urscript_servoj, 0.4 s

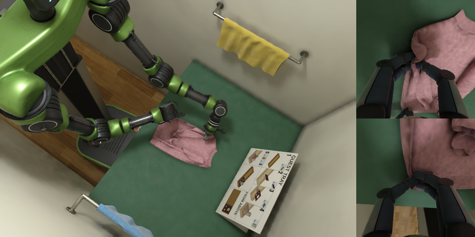R joints -44 10 84 30 -71 125, 401 146 815, 0 -5 -100, 8 -100 5, 0, tips 0 -6 142, 12 5 144, -12 5 144. L joints 0 30 53 44 -84 87, 642 139 818, 0 -7 -100, 5 -100 7, 0, tips 0 6 141, 12 -8 144, -12 -8 144. Torso joints 678. Base. Camera 537 -327 2170, -6 34 -94, 91 40 9
servoj([-0.7602, 0.1736, 1.4653, 0.5181, -1.2406, 2.1776]) # right
rq_move(255) # right
set_thumb([0.000, -0.006, 0.142]) # right
set_index([0.012, 0.005, 0.144]) # right
set_middle([-0.012, 0.005, 0.144]) # right
servoj([0.0065, 0.5246, 0.9309, 0.7719, -1.4595, 1.5218]) # left
rq_move(255) # left
set_thumb([0.000, 0.006, 0.141]) # left
set_index([0.012, -0.008, 0.144]) # left
set_middle([-0.012, -0.008, 0.144]) # left
set_torso([0.678])
set_base([0.000, 0.000, 0.0000])

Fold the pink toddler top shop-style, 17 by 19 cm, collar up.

servoj([-0.7564, 0.1667, 1.5020, 0.5126, -1.2707, 2.1901]) # right
set_thumb([0.000, 0.011, 0.133]) # right
set_index([0.012, -0.006, 0.138]) # right
set_middle([-0.012, -0.007, 0.138]) # right
servoj([0.0017, 0.5147, 0.9776, 0.7698, -1.4823, 1.5504]) # left
set_thumb([0.000, -0.009, 0.134]) # left
set_index([0.012, 0.006, 0.138]) # left
set_middle([-0.012, 0.006, 0.138]) # left
